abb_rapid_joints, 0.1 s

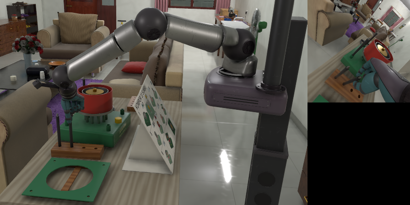R joints -41 77 -34 55 -4 59 103, 662 173 155, 0 0 -100, 33 -94 0, 6, tips 15 31 125, 16 61 126, 6 43 74, -10 40 66, -21 39 59. Torso joints 857. Base. Camera -3 1185 666, 28 -89 -35, -95 -31 3
MoveAbsJ [-41.4,77.1,-33.7,54.8,-4.0,58.5,103.4], vmax, fine, tool0;
g_MoveTo 5.6;
Set_thumb [15.3,31.5,124.6];
Set_index [15.9,60.8,125.8];
Set_middle [6.4,43.4,73.8];
Set_ring [-9.8,40.5,65.9];
Set_little [-21.4,39.4,59.3];
Set_torso [857.2];
Set_base [0.0,0.0,0.0];

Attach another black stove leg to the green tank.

MoveAbsJ [-41.4,77.4,-33.6,54.8,-4.0,58.2,103.5], vmax, fine, tool0;
g_MoveTo 0.0;
Set_thumb [15.3,36.5,124.6];
Set_index [15.9,54.8,125.8];
Set_middle [6.4,43.4,73.3];
Set_ring [-9.8,40.5,66.0];
Set_little [-21.2,39.3,59.2];
